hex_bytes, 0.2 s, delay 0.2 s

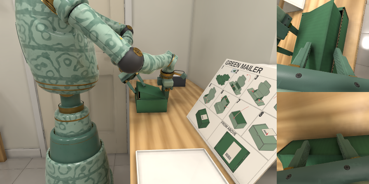R 141 301 909, -1 97 26, 7 26 -96, 60. L 4 252 904, 54 70 -47, -80 59 -5, 51. Base. Camera 346, 0 29 96, 100 0 0

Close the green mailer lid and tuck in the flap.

8008008008008008007357B886687A7C48037DA8C0800800800
